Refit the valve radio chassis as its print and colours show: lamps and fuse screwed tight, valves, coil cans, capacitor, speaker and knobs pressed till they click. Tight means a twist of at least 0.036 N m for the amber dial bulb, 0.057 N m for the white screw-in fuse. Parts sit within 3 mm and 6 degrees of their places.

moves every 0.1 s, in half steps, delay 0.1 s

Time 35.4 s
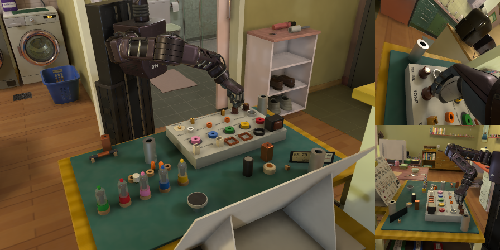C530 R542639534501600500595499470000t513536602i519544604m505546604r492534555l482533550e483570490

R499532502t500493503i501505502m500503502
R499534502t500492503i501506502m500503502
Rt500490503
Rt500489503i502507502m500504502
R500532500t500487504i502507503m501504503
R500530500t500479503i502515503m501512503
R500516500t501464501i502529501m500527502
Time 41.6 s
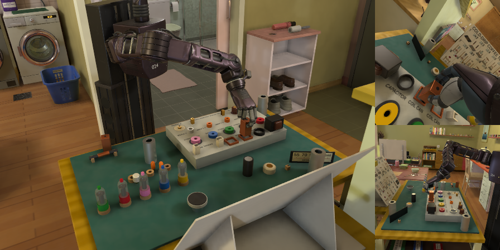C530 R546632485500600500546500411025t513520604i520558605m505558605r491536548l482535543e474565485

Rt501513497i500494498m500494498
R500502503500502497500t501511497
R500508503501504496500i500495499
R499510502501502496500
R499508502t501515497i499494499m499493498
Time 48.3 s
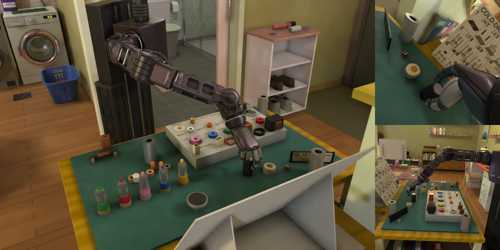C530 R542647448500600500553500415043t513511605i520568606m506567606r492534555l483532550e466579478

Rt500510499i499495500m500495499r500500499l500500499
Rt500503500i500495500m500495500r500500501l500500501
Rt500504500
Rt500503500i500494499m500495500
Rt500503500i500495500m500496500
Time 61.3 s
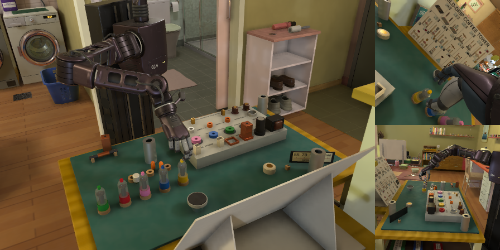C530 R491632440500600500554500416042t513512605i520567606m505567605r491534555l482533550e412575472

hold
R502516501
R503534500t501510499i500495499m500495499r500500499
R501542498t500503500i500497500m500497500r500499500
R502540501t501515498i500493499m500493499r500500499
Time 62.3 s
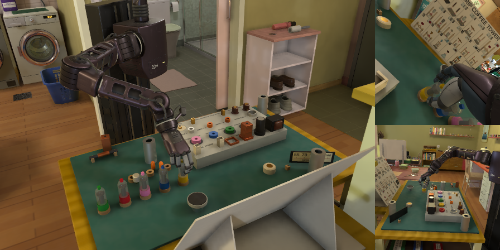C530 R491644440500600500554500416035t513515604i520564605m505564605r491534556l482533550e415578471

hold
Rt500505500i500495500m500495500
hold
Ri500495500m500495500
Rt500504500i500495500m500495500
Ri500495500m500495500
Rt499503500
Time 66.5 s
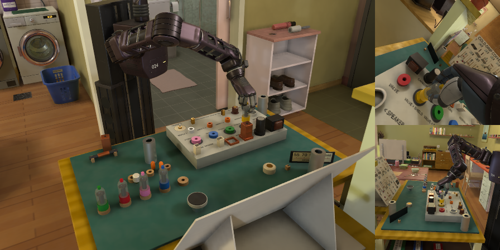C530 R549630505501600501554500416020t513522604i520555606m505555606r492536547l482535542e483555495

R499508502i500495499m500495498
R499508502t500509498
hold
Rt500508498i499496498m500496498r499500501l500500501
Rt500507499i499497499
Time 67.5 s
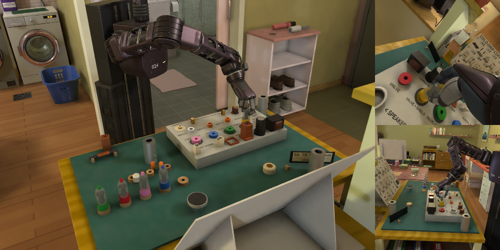C530 R549633505501600501554500416018t513523604i520554605m506555605r491535549l482534545e483557495

R499516502t507544473i496475489m498476487r500501498
R499524502t506543473i498474488
R500528500t504542474l500501499
R502534501t504541476i495477490m499478489
R502534501t503539478i496479491m499480490
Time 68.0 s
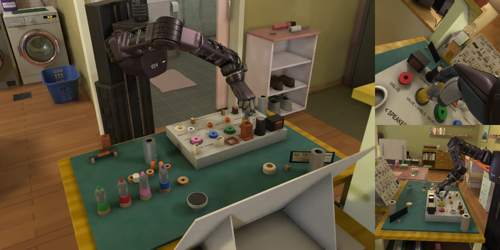C530 R549633505502600500554499416017t515524604i521554605m505554605r492536548l482535543e484558494

R502534501t503538480i497480492m499480491
hold
Rt504536481i492485494m502481491
Rt504535483m503482492
R501520498t504534483i494485494
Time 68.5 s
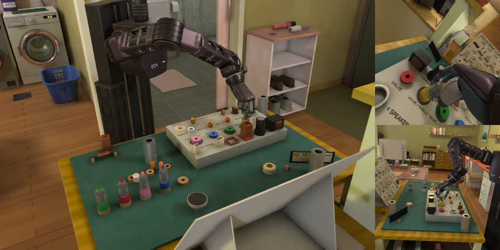C530 R549635506502600500554499416016t513524604i523552605m505556605r491536548l482535543e484559495

R500510500t504534484
R500502500t504533484m498481491
R500496500e499490504
R498494499
Rm502480491
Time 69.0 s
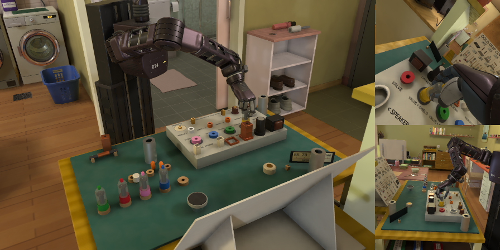C530 R549634506501600501554500416017t511525604i520553605m502556606r491536548l482535543e484558495

Rt506534483i497483493m502480490
hold
hold
R498498499t502519494i498491497m502489496
R497500497t501500500i500501500m502499500
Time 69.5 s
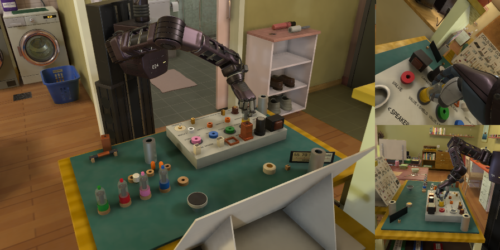C530 R549634506501600501554500416016t511524604i520553605m502556606r491536548l482535543e484558495

Rt501498500i500503500m502502500
R496496499t500496500i500505500m501505500
R489476494t500491499i500510500m501511499r500500501l500500501
R480456484500498500500t500488500i500514500m501510500r500498503l500498504
R456462459500494500500t500491500i499509500r500498506l500499503
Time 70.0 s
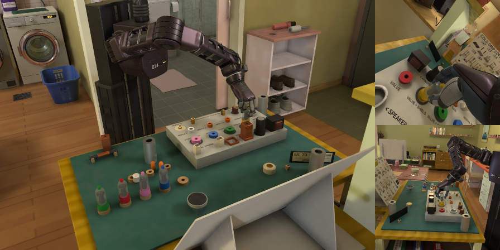C530 R548631505501600501554500416032t512517604i521560605m504563606r492536548l482535544e481555493

R432480434500490500500t500496501i499504500m501502500l501498504e418480446
R420496421500490500500t500501500r500500503l501499503e401502434
R415498420500488500500i500499500r500500502l501499503e391524431
R417500422499488502500r500500502e381540434
R418498420499488502500e378540447
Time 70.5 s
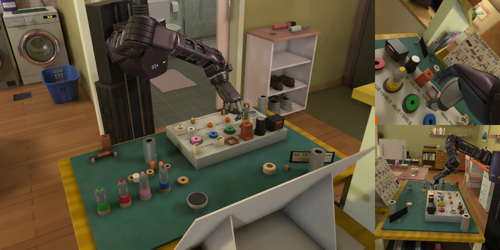C530 R530628486501600501561500421042t512512604i520567605m505567606r492534554l482533549e455557477

R417500419499490502500l500500501e374546459
R418500420500490500500e378552472
R418500420499488502500e379552484
R418498420499488502500
R418498420499490502500
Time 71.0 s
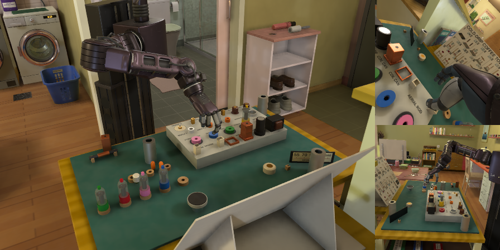C530 R508628465500600501569500428041t512512604i520567605m505567606r492534555l482533550e424569471

R418500420500490500500
R418500417497488500500
R418498420497488500500
R420498421499488502500
R424502425499488502500
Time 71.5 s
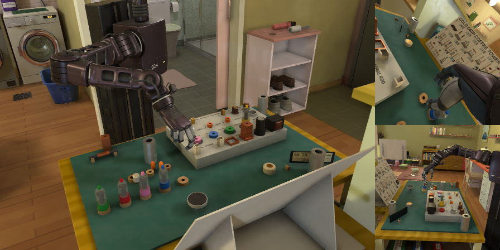C530 R487628443500600500576500435041t512512604i520567605m505567606r492534555l482533550e402578475

R445518444
R467530468499496502500
R487524487
hold
hold
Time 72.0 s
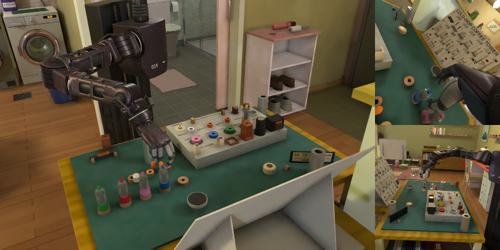C530 R476632433500600500579500439041t512512604i520567605m505567606r492534555l482533550e398581477

hold
R503516503t500504500i500498500m500497499
R504534501t501516498i499492499m500492498r500500498l500500499
R502542501t501507500i500497500m500496499r500500499l501500500
R502540501t501518496i499491499m500491498r500500498l500501498
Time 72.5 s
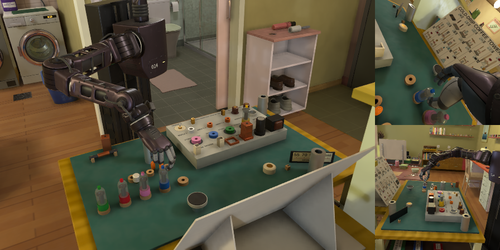C530 R477638433500600500579500439026t513522603i519561605m505561604r492534554l482533550e400581476

R500538503t500493501i500502501m500502501r500500501l500500501
R500534503m500503501
R500524503t499488502i501504501m500505502l500500501
Rt500494501r500500501
Rt500498500
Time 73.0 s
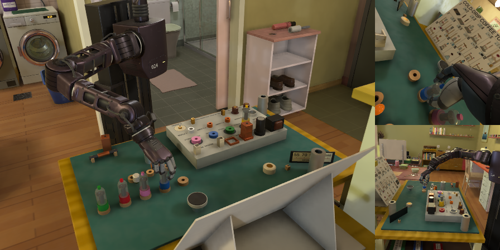C530 R477645433500600500579500439036t513514605i520563606m505564606r492534555l482533550e401582475

hold
Rt500507500i500494500m500494500
Rt500506500
Ri500493499m500494499
Rt500505500i500495500m500494500
Rt500504500m500496500
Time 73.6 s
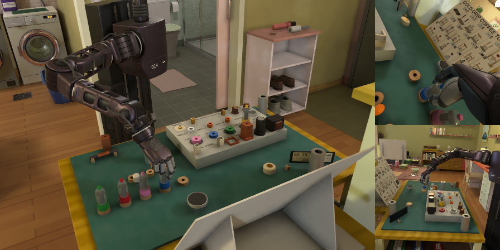C530 R477644433500600500579500439024t513520605i520556605m505557605r492534556l482533550e401582475

Rt501511497i499494498m500495498r500500499
Rt503527490i498487495m499488494r500500498l500500498
Rt503532485i497484493m499485492l501500498
R500496503t502527489i498487495m499487494r500500497
R500474503t502524491i498487496m500487495l501501498
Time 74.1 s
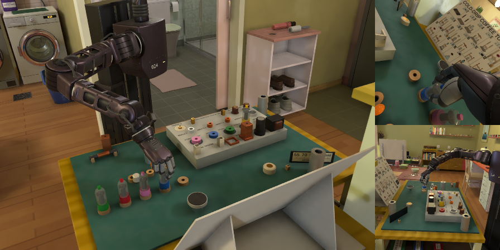C530 R477644433500600500579500439018t513524604i520554605m504556605r492534553l482533548e401582475

R502446504t501517495i499490498m501491497r500500498
R508424512t500515495i499491498r500500498l500500498
R517416524t500513496i499493498m500493497r500500498l500500498
R530422543t500510497i499494498m500494498r500500498
R541436560t500509498i499495499r500500498l500500498
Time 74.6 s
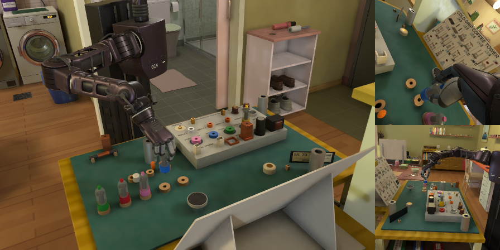C530 R480627437500600500579500439020t513522604i520554605m505556605r492534550l482534545e399580476

R554456576r500500498
R562476585t501513497i499494499r500501498l500501498
R566492590t501515496i499494498m499493498
R566498593
R566500593t501514497r500501499
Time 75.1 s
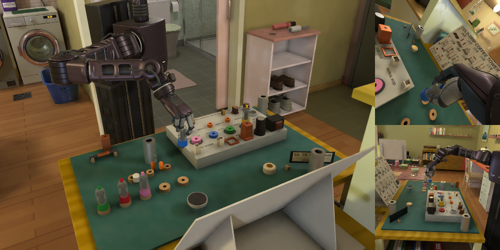C530 R495621458500600499579500439020t512522604i520554605m505556605r492535548l482535543e409575473

R566500593t501513497e571470486
R566500593e579466489
R565500592t501512497m500494498r499501499
R563506590i499495499
R558514584t501511497
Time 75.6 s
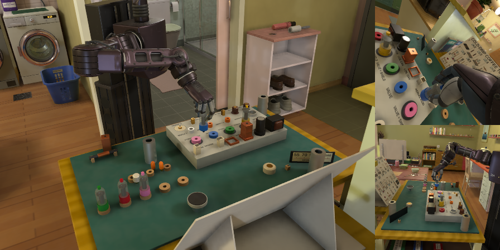C530 R512621482499600499579500439020t512522604i520554605m505556605r491536547l482535543e431568470

R540528559501498498500
R519536531t501510497
R505526509t501508498i499496499m500496498
R500510503t501506499i499497499r500500501
R500500503t501508499
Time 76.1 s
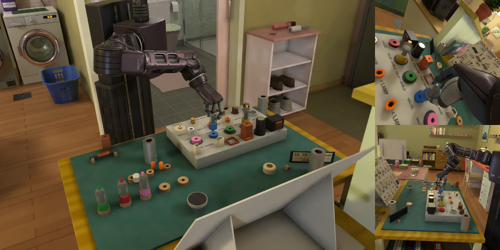C530 R518628489500600500579500439020t512522604i520554605m505556605r491536547l482535543e441570471

Rt501510498i499496499
R500500503t501512497i499495499m500495499
R502510501501500498500r500501499e500498500
R502518501t501510497
R502516501501500498500t501509498
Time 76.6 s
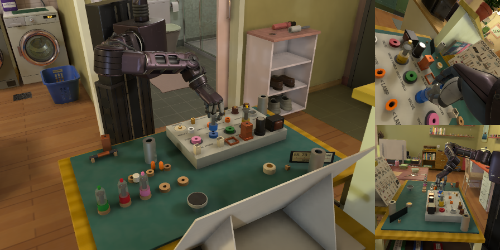C530 R518630489501600501579500439020t513522604i520555606m505556606r491536547l482535543e441570471

R500510503t500508498i500495498
R500508503t500508498m501496498
R500508503t500508498
R500506503i499496499
Rt501512497i499495499m500495498
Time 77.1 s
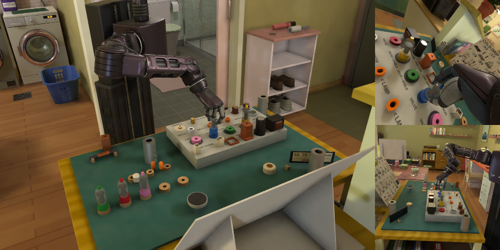C530 R518632490501600501579500439020t512521604i520554605m506556605r491537547l482535543e442571471

Rt502514497m499494498
Rt502514496i499494498m499493498
Rt502517495i498492497m499492497
R499502502t503526489i498487495m500486494r500499501
R499506502t504532486i497483494m500483493
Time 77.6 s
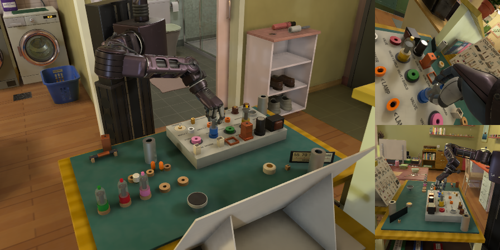C530 R518632490501600501579500439019t513523604i520554605m505556605r491536547l482535543e441571471

R500510503
R502512501t504532485m499482492r500501499
R500518500t505536481i497481492m498481491
R500526500t505540478i497479491m498479490
R500530500t506543474i497477489m499477488
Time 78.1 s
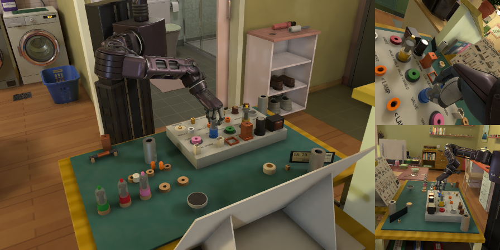C530 R518634490502600501579499439017t513524604i519553605m504555605r491536547l482535543e442573470

R500534500
hold
R500532500
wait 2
R500518500
R500504500t506543474i498479491m500479490
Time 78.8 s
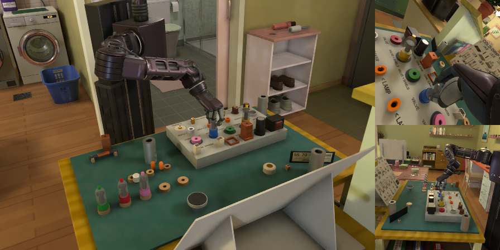C530 R518634490503600500579498439017t513523604i519552604m504554604r492537547l482535543e442573470

R500498500
R499494502t506542475
Rt505541476i498480491m499480490
Rt504538480i498481492m499481491
R500496503t504537481i498482493m498482492
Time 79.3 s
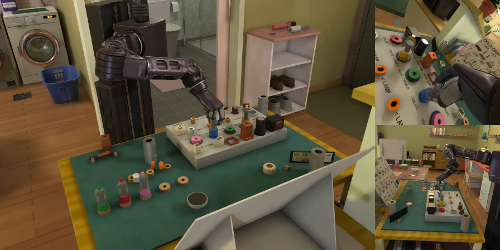C530 R518634490501600501579500439018t514523604i519552605m507555604r492537547l482535543e442573470

hold
Rt503529488i499486495m501486494
R500498500t501511497i500495498m503494498
R500500500t501499500i500501500m503502500
Rt500497500i500504500m501504500
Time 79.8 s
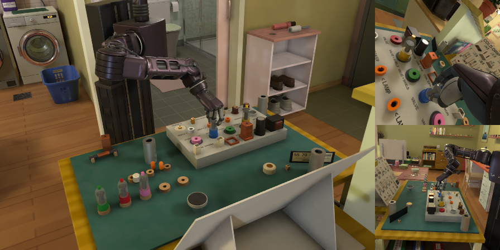C530 R518634490501600501579500439019t514521605i519552605m503554604r492537547l482535543e442573470

R497500500t500496499i499506500m501506500
R496494483t499484499i500519500m501518500r500498502l500500502
R490490461t499472499i500528500m501528501r500499503l500499503
R483490432t499475500i501523501r500498505l501498505e453496498
R478496410t500485500r500499503l500499503
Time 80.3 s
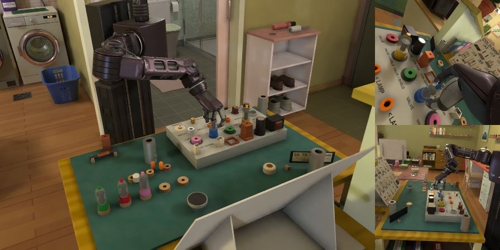C530 R517633484501600501579500439062t513501605i519576606m505577606r492535549l482534545e436572470

R476498397t500496500i501505500r500498503l500500503
R475500394r500499503l500500502
R475498394
R475500394i500501500
R475498394497502500500r500500501l500500501e483500502
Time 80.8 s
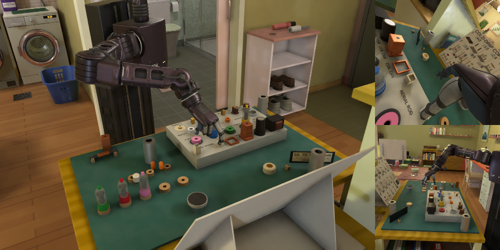C530 R511632457501600502579500439079t513493604i520585606m505585605r492533554l482533549e425575470

R475498394r500500501
R477498396
R475500394499500502500
R476504397
R477508401
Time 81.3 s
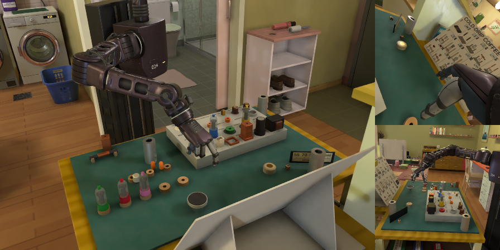C530 R504632429500600501579501439080t513493604i520586605m505585605r492533555l482533550e426576470

R480530417497500500500
R485550436
R492556462
R497548485
R497528497
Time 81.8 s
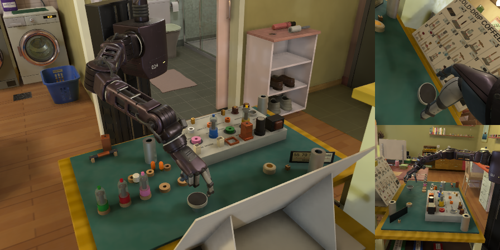C530 R501643412500600501579500439080t513493604i520586605m505585605r492533555l482533550e434584469

R497510503
hold
hold
R504510501t500506500i500497500m501495500
R507520501
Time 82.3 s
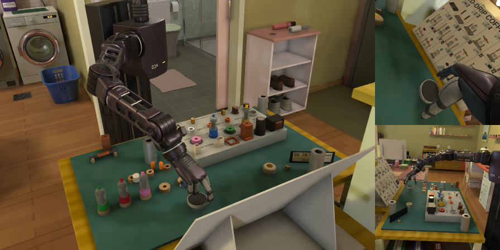C530 R500645412500600500579500439080t513493604i520586605m505585605r492533555l482533550e435585469

R506526499i500497500e516510503
R503522500t500503500i500497500m500497500
R500512503i500496500
Rt500508501i500498500m500496500
Rt499501500i500498500m500499500
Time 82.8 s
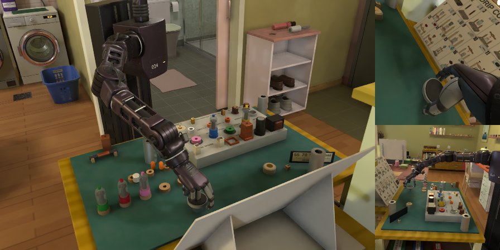C530 R501651411500600500579500439066t513500605i520579606m506579605r492533555l482533550e437587470

R500498503
Rt500502500i500496500m500495500
Ri500490500m500495500
Rt500504500m500495500
Rt500503500i500497500m500495500
Rt500503500i500498500
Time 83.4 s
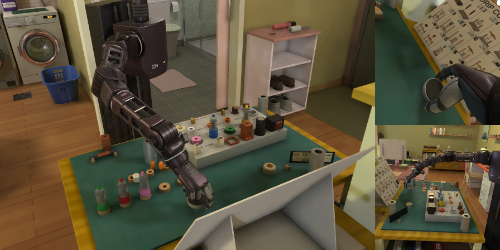C530 R501651411500600500579500439054t513505605i520570606m506573605r492533555l482533550e437587470

Rt500507500i500497500m500496500
Rt501527496i499487498m499488497r500501498l501500499
Rt503544488i498478496m499480494r500500497l501500498
R499492502t504546485i498477495m499478493
R500470503t504541487r500500498l501500498
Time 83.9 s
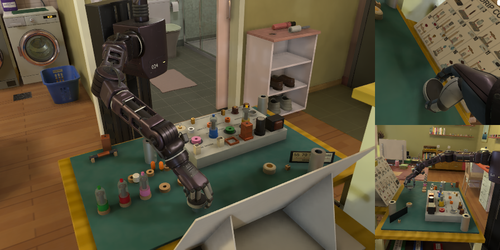C530 R501651411500600500579500439048t512508605i520569605m505569605r492534553l482533548e437587470

R500446503t503533492i499481497m500482496r500500498l500500498
R499424504t502525495i499486498m501486497r500500498
R501412506t501518498i500489499m501490499r500500498l500500498
R502406510t501513499i499492499m501493499r500500498
R508406519t501510499i499494499m500494499r500500498l500501498e487454503
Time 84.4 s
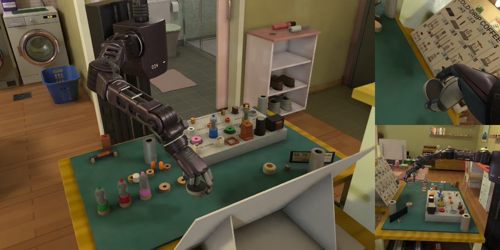C530 R502634411500600500579500439049t512507605i520569605m505569605r492533550l482533546e433579469

R515410535t501508499i499495499m500496499r500501498
R522418552t501509499m500495499
R529434568t501514499i499494500m500494499l500501499
R539450581t501516499i499493500m500493499r500501499l500501499
R546472592
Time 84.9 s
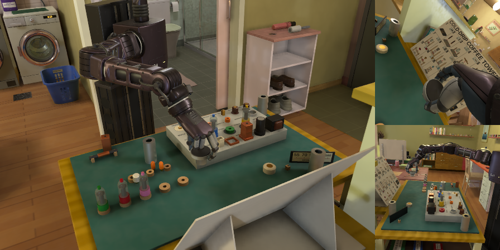C530 R507615423500600500579500439050t513506604i520569605m505569605r492534548l482535544e430569470

R550486600e506476505
R549494605r499501499l500500499
R548496602
R548498602
R548500602
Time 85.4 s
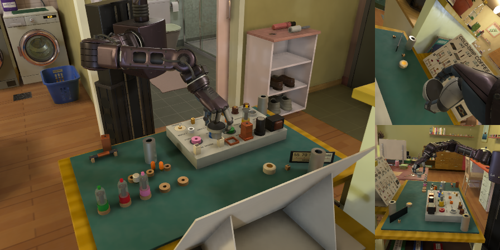C530 R520612448500600500579500439049t513507604i520569605m505569605r491536547l481535543e435564471

R548500602e546478510
R549500605
R549498605
R548498602
R548498602e568478525
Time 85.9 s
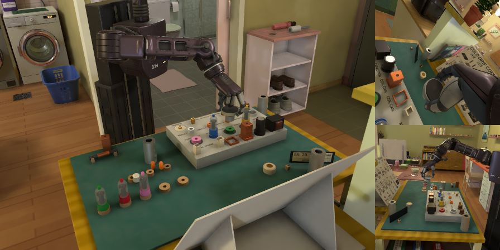C530 R532612474500600500579500439049t513507604i520569605m505569605r491536547l481535543e449559475

R548498602t501514499r500501500e571478530
R549498605e575480535
R549498605e576486539
R548498602e577490545
R548500602e575480556
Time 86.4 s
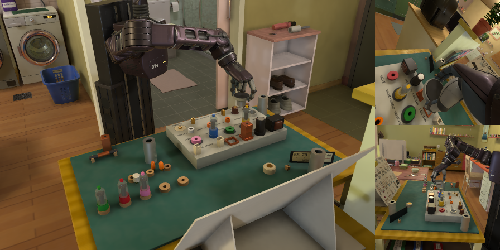C530 R545612500500600500579500439049t513507604i520569605m505569605r491536547l481535543e469555485

R547508598e573476565
R543518592e569488564
R539536581e565514553
R531554567e557528544
R522568549
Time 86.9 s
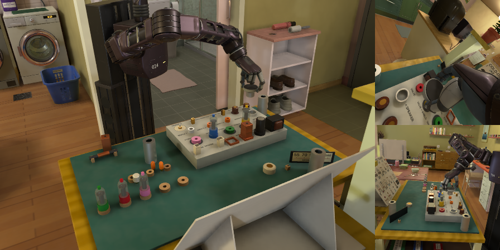C530 R556618523500600500579500439049t513507604i520569605m505569605r491536547l481535543e487554500

R512572533
R506566518
R502552510
R499530504
Re501514496
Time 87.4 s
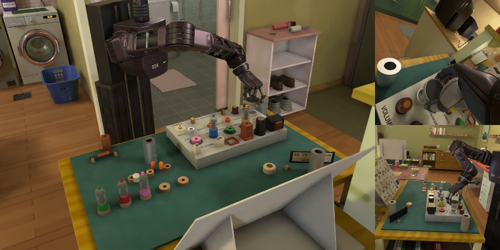C530 R559634529500600500579500439049t513507604i520569605m505569605r491536547l481535543e493564503

hold
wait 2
R500498503
R500500503
R502506504
R502510504
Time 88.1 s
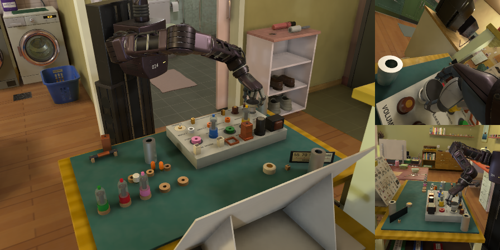C530 R559635529500600500579500439049t513507604i520569605m505569605r491536547l481535543e493565502

R500508503
R499508502
R499510502
R499510502
hold
